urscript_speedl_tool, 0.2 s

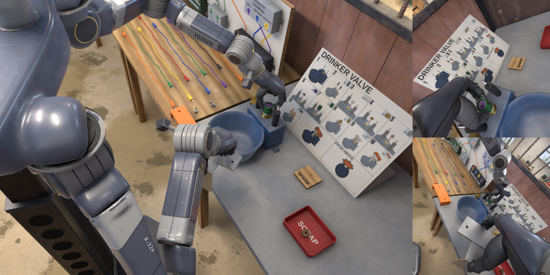R 16 745 536, 0 100 0, 51 0 86, 83, tips 15 -2 125, 24 96 126, 6 96 126, -10 43 56, -22 42 51. L 207 826 807, 0 100 0, -99 0 11, 24, tips 15 -26 124, 24 -64 125, 6 -66 126, -10 -43 56, -22 -42 51. Base. Camera 978, 0 78 63, 100 1 0

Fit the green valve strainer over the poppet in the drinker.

speedl(in_tool([0.000, 0.000, 0.000, 0.00, 0.00, 0.00]), a=5) # right
rq_move(74) # right
set_thumb([0.000, 0.000, 0.000]) # right
set_index([0.000, 0.000, 0.000]) # right
set_middle([0.000, 0.000, 0.000]) # right
set_ring([0.000, 0.000, 0.000]) # right
set_little([0.000, 0.000, 0.000]) # right
speedl(in_tool([0.003, 0.011, 0.006, 0.00, 0.00, 0.00]), a=5) # left
rq_move(231) # left
set_thumb([0.000, 0.000, 0.000]) # left
set_index([0.000, 0.000, 0.000]) # left
set_middle([0.000, 0.000, 0.000]) # left
set_ring([0.000, 0.000, 0.000]) # left
set_little([0.000, 0.000, 0.000]) # left
set_base([0.000, 0.000, 0.00])
